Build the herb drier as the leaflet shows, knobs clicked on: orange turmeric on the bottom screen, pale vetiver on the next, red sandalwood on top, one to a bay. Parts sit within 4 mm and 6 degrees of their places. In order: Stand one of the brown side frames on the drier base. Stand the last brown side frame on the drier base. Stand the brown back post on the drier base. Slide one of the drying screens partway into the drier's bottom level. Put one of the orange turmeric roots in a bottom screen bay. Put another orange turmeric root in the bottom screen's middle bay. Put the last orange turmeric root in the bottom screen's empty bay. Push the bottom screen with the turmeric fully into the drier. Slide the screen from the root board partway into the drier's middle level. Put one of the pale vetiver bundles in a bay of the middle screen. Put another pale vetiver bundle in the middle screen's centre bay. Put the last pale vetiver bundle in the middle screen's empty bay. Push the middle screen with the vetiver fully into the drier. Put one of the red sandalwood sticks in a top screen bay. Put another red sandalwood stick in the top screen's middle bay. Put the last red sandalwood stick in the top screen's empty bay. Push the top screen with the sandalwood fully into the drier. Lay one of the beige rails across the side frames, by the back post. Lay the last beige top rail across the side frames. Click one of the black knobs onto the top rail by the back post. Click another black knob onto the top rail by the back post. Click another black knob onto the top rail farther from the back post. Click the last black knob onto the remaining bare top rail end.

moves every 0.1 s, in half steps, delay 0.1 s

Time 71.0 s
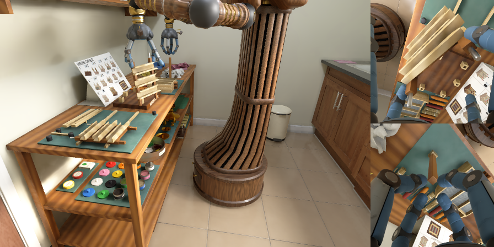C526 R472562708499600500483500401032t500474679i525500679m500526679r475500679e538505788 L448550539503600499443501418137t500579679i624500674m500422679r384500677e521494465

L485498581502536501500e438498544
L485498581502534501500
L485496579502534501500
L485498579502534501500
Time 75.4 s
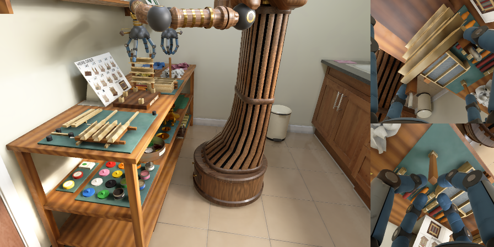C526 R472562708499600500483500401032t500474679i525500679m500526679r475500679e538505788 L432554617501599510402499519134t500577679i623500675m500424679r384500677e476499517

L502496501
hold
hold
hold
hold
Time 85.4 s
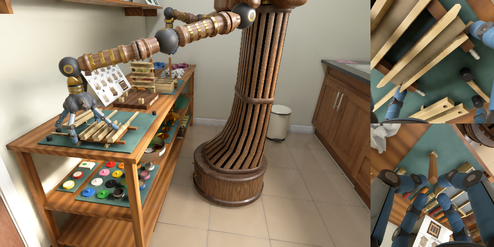C526 R473562708499600500483500401032t500474679i525500679m500526679r475500679e539505788 L391615470504600500484500401158t500589679i645500658m500412679r354500657e483521508

Li502500498
Lt500495500i501500499m500505500
hold
hold
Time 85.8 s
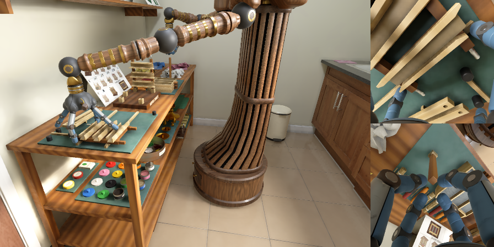C526 R472562708499600500483500401032t500474679i525500679m500526679r475500679e539505788 L391615471505600499484500401157t500588679i645500658m500412679r354500657e483521509

Lm500505500
Lm500505500
Lt500499499m500505500
Lt500497499m500505500
Lt500496499m500505500
Lt500501500m500506500
Lt500493500i499500500m500512500r502500502
Lt500480500i497500503m500530498r507500506
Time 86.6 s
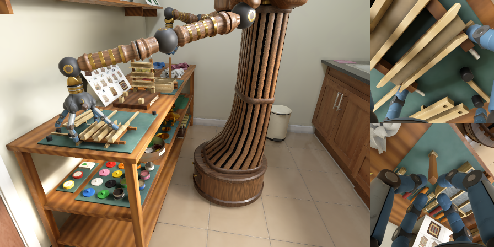C526 R472562708499600500483500401032t500474679i525500679m500526679r475500679e539505788 L391615471504600500484500401143t500582678i645500658m500419678r354500657e483521509

Lt500466497i493500506m500546492
R502498499 Lt500465496i490500508m500548490r508500506
Lt500463495i489500509m501550489r508500506
L502496499502500506500t500463494i488500509r508500506
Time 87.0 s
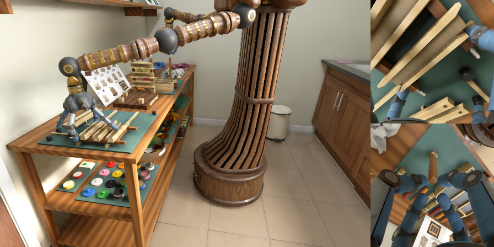C526 R472562708499600500483500401032t500474679i525500679m500526679r475500679e539505788 L391615471505600499484500401139t500581679i643500660m499422679r361500663e483521509

L503488497503500512500i488500509r508500505
L507480496503498518500r508500505e570502391
L513472496504500522500i492500506r508500505e580498391
L516468498506500523500i492500506m500551489r508500505e580500407
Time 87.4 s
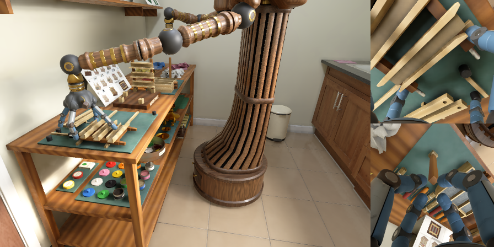C526 R472562708499600500483500401032t500474679i525500679m500526679r475500679e539505788 L391612470501600499484499401139t500580679i638500664m500422679r371500670e491521497

L516464498505500526500i492500506r509500505e577504418
L520456497506500529500i492500505e592506419
L526446497507500533500i494500504e602508420
L534440495506500538500r503500501e614512423
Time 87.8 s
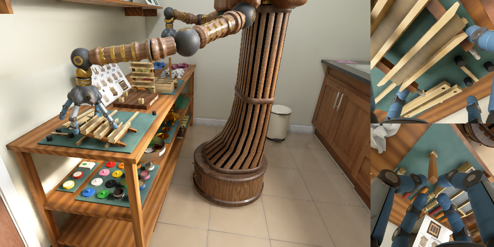C526 R472562708499600500483500401032t500474679i525500679m500526679r475500679e539505788 L394604470484599503484500401139t500580679i635500667m500422679r380500675e509520477

L540440495507500540500i492500505m502551489r503500501
L548436493507500533500
L554432493507502525500
L560432492504502515500i493500504r501500500
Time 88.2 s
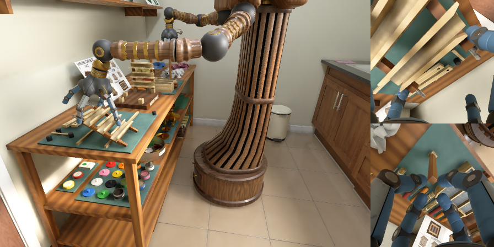C526 R473561708499600500483500401032t500474679i525500679m500526679r475500679e539505788 L401591469460592506484500401139t500580679i630500670m500422679r384500677e534522462

L566434490i494500503m500551489e565478472
L570440489500500494500
L574446490498500486500i496500502
L572454490497502476500i496500502
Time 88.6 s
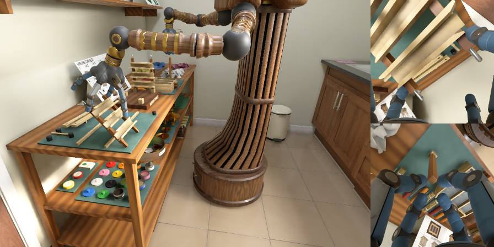C526 R473562708499600500483500401032t500474679i525500679m500526679r475500679e539505788 L415577466456589507484500401139t500580679i622500674m501422679r385500677e550519455

L572462488495502466500
L570472491494502462500e481436497
L568480491496500462500i497500501m499551489e477440500
L566486492496500462500e474450503
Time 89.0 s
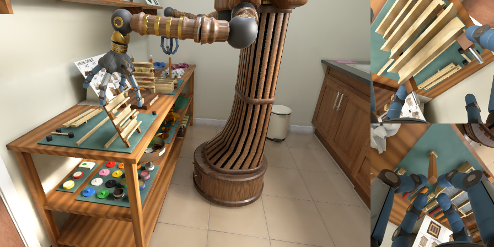C526 R472562708499600500483500401032t500474679i525500679m500526679r475500679e539505788 L431570464475597504484500401139t500580679i619500676m500422679r385500677e552508453

L562492491494500464500e474462505
L550494492496500472500e472472506
L534498495497500480500e478478504
L518498499499500488500e481492505
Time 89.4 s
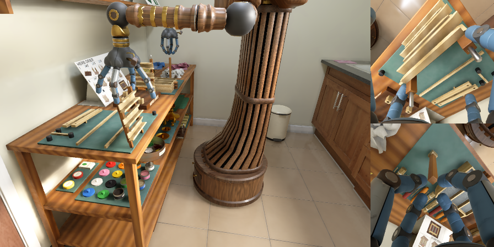C526 R472562708499600500483500401032t500474679i525500679m500526679r475500679e539505788 L444567462498600501484500401139t500580679i616500677m499422679r385500677e549499453

L507496502e485500504
L502488506e490492503
L501478510499496498500
L497462519500492500500
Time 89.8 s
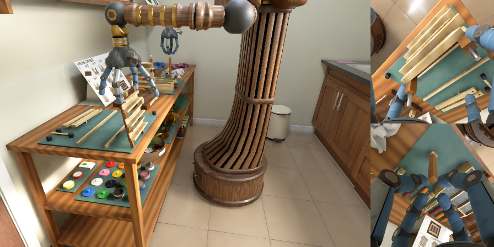C526 R472562707499600500483500401032t500474679i525500679m500526679r475500679e539505788 L446567462503600500484501401139t500580679i616500677m500422679r385500677e548497454

L496450530500488500500
L493446543498484501500
L488446555498480501500e474470509
L485454566500474500500i499500500m502551489e466474512
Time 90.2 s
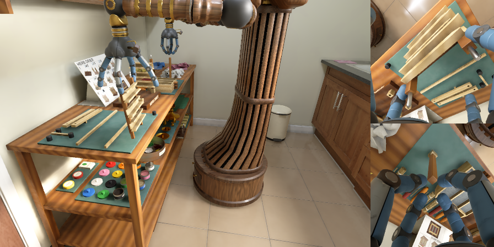C526 R472561708499600500483500401032t500474679i525500679m500526679r475500679e539505788 L445558468503600500494500400139t500580679i616500677m500422679r385500677e546493454

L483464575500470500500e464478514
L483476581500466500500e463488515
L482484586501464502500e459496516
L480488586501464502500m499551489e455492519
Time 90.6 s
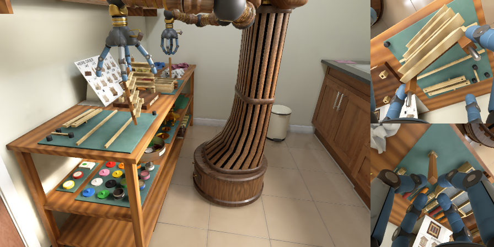C526 R473562708499600500483500401032t500474679i525500679m500526679r475500679e539505788 L441551484503600499517499401139t500580679i615500677m502422679r385500677e540488457

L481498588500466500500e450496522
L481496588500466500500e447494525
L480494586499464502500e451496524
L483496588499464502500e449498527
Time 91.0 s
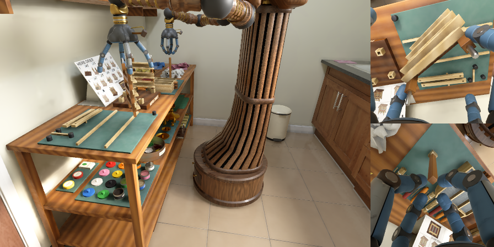C526 R472562708499600500483500401032t500474679i525500679m500526679r475500679e539505788 L436550503502600499543498410139t500580679i615500677m501422679r385500677e530486461

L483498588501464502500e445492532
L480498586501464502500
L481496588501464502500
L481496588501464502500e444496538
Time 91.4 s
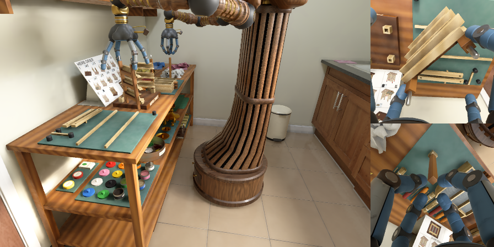C526 R472562708499600500483500401032t500474679i525500679m500526679r475500679e539505788 L431550522501600498567498426139t500580679i615500677m501422679r385500677e519484467

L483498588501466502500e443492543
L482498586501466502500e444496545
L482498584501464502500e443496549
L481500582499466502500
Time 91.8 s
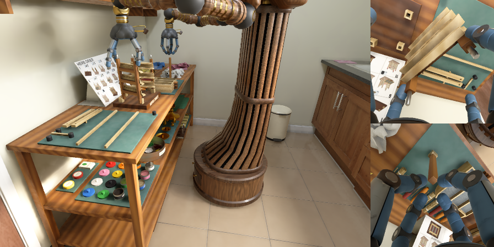C526 R472562708499600500483500401032t500474679i525500679m500526679r475500679e539505788 L427550542500600498585499447139t500580679i615500677m501422679r385500677e507483476

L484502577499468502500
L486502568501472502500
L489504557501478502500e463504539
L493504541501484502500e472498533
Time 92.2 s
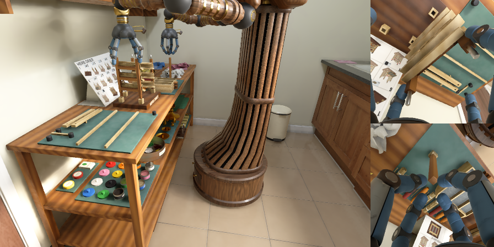C526 R472562708499600500483500401032t500474679i525500679m500526679r475500679e539505788 L422551559500600497595499470139t500580679i615500677m501422679r385500677e496483487

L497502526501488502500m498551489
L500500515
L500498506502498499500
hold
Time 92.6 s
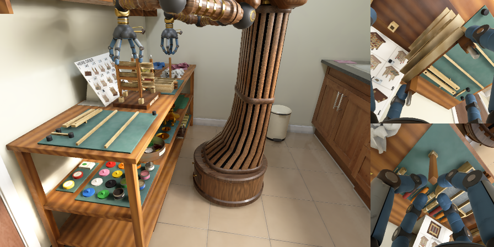C526 R472562708499600500483500401032t500474679i525500679m500526679r475500679e539505788 L421552566499600496598500480139t500580679i615500677m499422679r385500677e492482491

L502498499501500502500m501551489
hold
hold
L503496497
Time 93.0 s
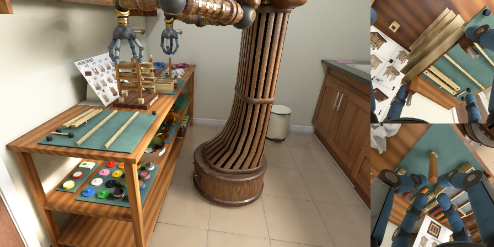C526 R472562708499600500483500401032t500474679i525500679m500526679r475500679e539505788 L421552566499600497598500480139t500580679i615500677m500422679r385500677e492482491

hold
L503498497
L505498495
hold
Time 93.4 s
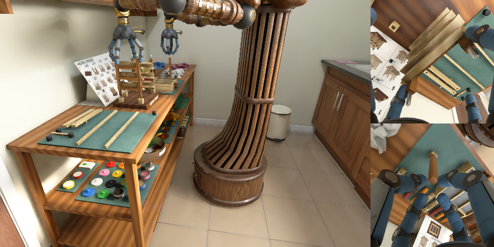C526 R472562708499600500483500401032t500474679i525500679m500526679r475500679e539505788 L421552566499600497598500480139t500580679i615500677m500422679r385500677e492483491

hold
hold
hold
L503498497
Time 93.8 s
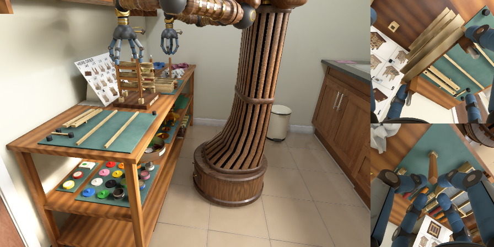C526 R472562708499600500483500401032t500474679i525500679m500526679r475500679e539505788 L421552566499600497598500480139t500580679i615500677m500422679r385500677e493483491

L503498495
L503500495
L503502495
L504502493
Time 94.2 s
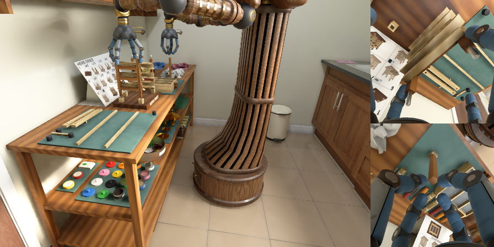C526 R472562708499600500483500401032t500474679i525500679m500526679r475500679e539505788 L421553565499600497598500480139t500580679i615500677m500422679r385500677e493483490

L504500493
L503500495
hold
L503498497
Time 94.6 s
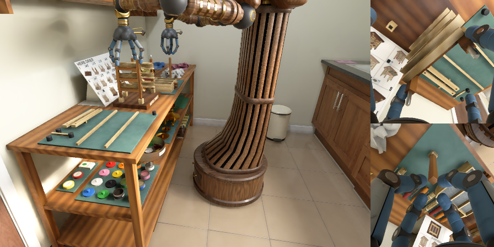C526 R472562708499600500483500401032t500474679i525500679m500526679r475500679e539505788 L421553564499600497598500480139t500580679i615500677m500422679r385500677e493483490

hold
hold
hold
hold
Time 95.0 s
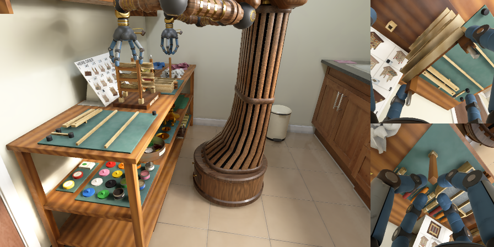C526 R472562708499600500483500401032t500474679i525500679m500526679r475500679e539505788 L421554564499600497598500480139t500580679i615500677m500422679r385500677e494484490

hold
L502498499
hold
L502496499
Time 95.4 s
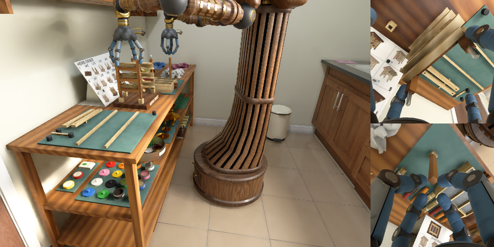C526 R472562708499600500483500401032t500474679i525500679m500526679r475500679e539505788 L421554564499600497598500480139t500580679i615500677m500422679r385500677e493484490

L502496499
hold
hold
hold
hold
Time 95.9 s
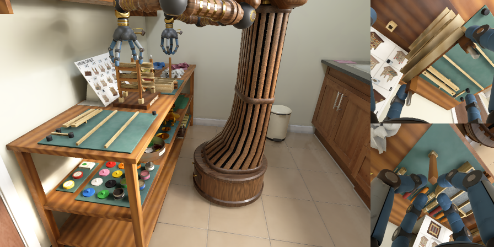C526 R472562708499600500483500401032t500474679i525500679m500526679r475500679e539505788 L421554564499600497598500480139t500580679i615500677m500422679r385500677e493484490

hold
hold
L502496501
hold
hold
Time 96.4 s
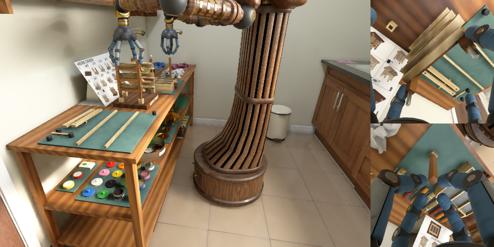C526 R472562708499600500483500401032t500474679i525500679m500526679r475500679e539505788 L421554565499600497598500480139t500580679i615500677m500422679r385500677e493484490

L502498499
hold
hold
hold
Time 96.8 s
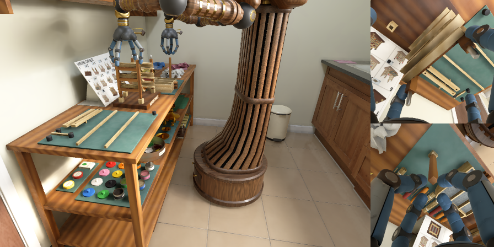C526 R472562708499600500483500401032t500474679i525500679m500526679r475500679e539505788 L421554565499600497598500480139t500580679i615500677m500422679r385500677e493484490

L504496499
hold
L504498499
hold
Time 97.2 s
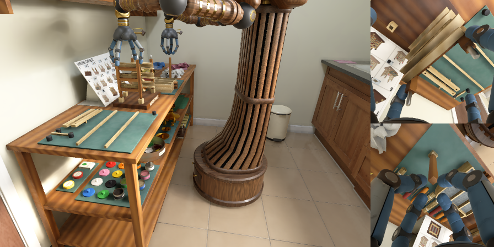C526 R472562708499600500483500401032t500474679i525500679m500526679r475500679e539505788 L421554565499600497598500480139t500580679i615500677m500422679r385500677e493484490

L502500499
L502502499
L504504499
L504504499
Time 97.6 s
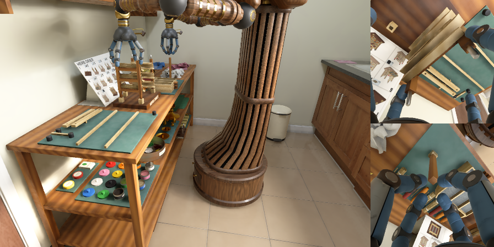C526 R472562708499600500483500401032t500474679i525500679m500526679r475500679e539505788 L421555565499600497598500480139t500580679i615500677m500422679r385500677e493484490

L502504499
L502506499
L504506499
L504506501
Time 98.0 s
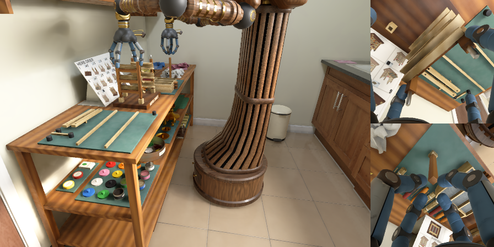C526 R472562708499600500483500401032t500474679i525500679m500526679r475500679e539505788 L421556565499600497598500480139t500580679i615500677m500422679r385500677e493485490

L502506501e495500505
L502508501
L504508501
L504508499
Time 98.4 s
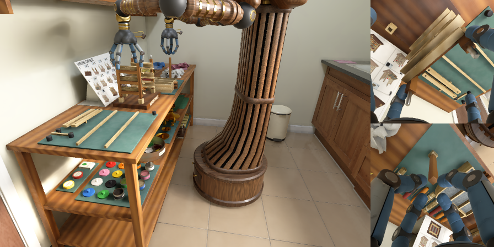C526 R472562708499600500483500401032t500474679i525500679m500526679r475500679e539505788 L421559566499600497598500480139t500580679i615500677m500422679r385500677e493485490

L501506498
L501506498
L502506499
L504506499
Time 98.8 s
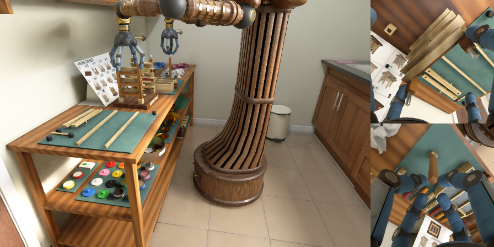C526 R472562708499600500483500401032t500474679i525500679m500526679r475500679e539505788 L421561566499600497598500480139t500580679i615500677m500422679r385500677e492487490

L504504499
hold
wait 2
L501498498
hold
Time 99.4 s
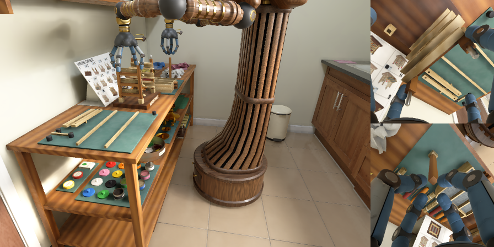C526 R472562708499600500483500401032t500474679i525500679m500526679r475500679e539505788 L421561566499600497598500480139t500580679i615500677m500422679r385500677e492488490

hold
L504498499
hold
hold
L501498498
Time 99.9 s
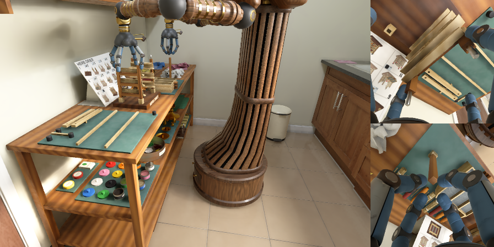C526 R472562708499600500483500401032t500474679i525500679m500526679r475500679e539505788 L421561566499600497598500480139t500580679i615500677m500422679r385500677e492488490

hold
hold
L504496499
hold
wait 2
